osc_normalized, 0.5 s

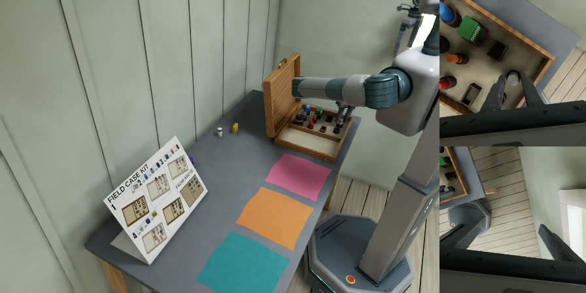R 404 -565 401, 0 0 -100, 0 -100 0, 128. L 428 -175 51, 19 -8 -98, -42 -91 0, 37. Base. Camera -423 1299 1045, 64 -47 -61, -59 -81 0

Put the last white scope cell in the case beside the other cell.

[0.000, 0.000, 0.000, 0.000, 0.000, 0.000, -1.00, -0.005, -0.005, 0.142, 0.000, 0.000, 0.000, 0.42, 0.000, 0.000, 0.000]
